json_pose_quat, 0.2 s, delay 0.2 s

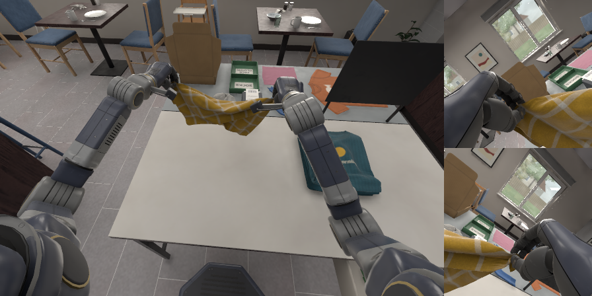R 643 -131 1167, 55 0 -83, 83 0 55, 0, tips 15 44 121, 21 56 125, 4 57 124, -13 53 122, -28 55 109. L 699 237 1166, 57 -10 -82, -80 14 -58, 0, tips 16 -44 122, 21 -57 125, 5 -55 125, -12 -51 122, -28 -53 109. Base. Head 5 52. Camera 110 7 1560, 61 5 -79, 9 -100 0
{"right": {"position": [0.643, -0.131, 1.167], "rotation": [0.203, 0.676, 0.678, 0.204], "gripper": 0.000, "thumb": [0.015, 0.044, 0.121], "index": [0.021, 0.056, 0.125], "middle": [0.004, 0.057, 0.124], "ring": [-0.013, 0.053, 0.122], "little": [-0.028, 0.055, 0.109]}, "left": {"position": [0.699, 0.237, 1.166], "rotation": [0.195, -0.614, 0.728, -0.232], "gripper": 0.000, "thumb": [0.016, -0.044, 0.122], "index": [0.021, -0.057, 0.125], "middle": [0.005, -0.055, 0.125], "ring": [-0.012, -0.051, 0.122], "little": [-0.028, -0.053, 0.109]}, "base": [0.000, 0.000, 0.000], "head": [0.087, 0.907]}

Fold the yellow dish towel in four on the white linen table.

{"right": {"position": [0.619, -0.131, 1.140], "rotation": [0.186, 0.674, 0.689, 0.188], "thumb": [0.017, 0.056, 0.116], "index": [0.020, 0.046, 0.121], "middle": [0.004, 0.053, 0.122]}, "left": {"position": [0.663, 0.237, 1.136], "rotation": [0.179, -0.626, 0.730, -0.208], "thumb": [0.018, -0.057, 0.116], "index": [0.020, -0.045, 0.121], "middle": [0.005, -0.051, 0.123], "ring": [-0.012, -0.052, 0.122]}}
